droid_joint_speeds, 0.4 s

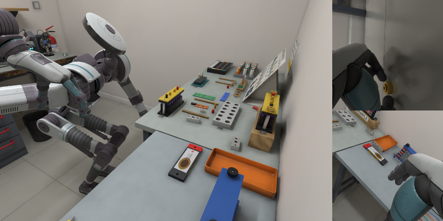R joints 129 127 -39 126 -61 88 -171, 341 -542 1022, 0 0 -100, 100 1 0, 119, tips 21 -14 152, 30 130 154, 6 130 155. L joints 46 42 -57 66 -15 -73 85, 407 588 7, -40 58 -71, -82 -57 0, 20, tips 24 -30 133, 25 -87 135, 9 -54 92. Torso joints 129. Base. Camera 733 -971 1296, -16 86 -49, 98 20 2

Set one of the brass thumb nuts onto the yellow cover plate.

[0.00, 0.00, 0.00, 0.00, 0.00, 0.00, 0.00, 0.00, 0.000, 0.000, 0.000, 0.000, 0.000, 0.000, 0.000, 0.000, 0.000, 0.00, -0.01, 0.00, -0.02, 0.00, 0.01, 0.00, 0.90, 0.000, -0.018, -0.001, 0.001, 0.018, 0.000, 0.000, 0.000, 0.000, 0.000, 0.000, 0.000, 0.000]
